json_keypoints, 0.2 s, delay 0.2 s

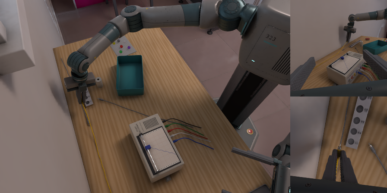R 638 -677 88, 20 -10 -97, -87 44 -23, 10. L 616 31 287, 17 -97 -16, -98 -18 6, 128. Base. Camera 892 -102 948, -44 -32 -84, -57 82 -1
{"right": {"points": [613.7, -665.0, 204.4, 650.7, -683.6, 90.8, 625.0, -670.7, 84.2]}, "left": {"points": [596.0, 147.6, 306.8, 543.9, 17.5, 291.5, 689.1, 44.5, 282.8]}, "base": [0.0, 0.0, 0.000]}

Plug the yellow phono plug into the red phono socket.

{"right": {"points": [565.7, -612.5, 248.5, 600.0, -625.5, 133.8, 581.0, -619.1, 129.3]}, "left": {"points": [595.6, 147.9, 306.8, 543.5, 17.7, 291.6, 688.7, 44.7, 283.0]}, "base": [0.1, 0.0, 0.000]}
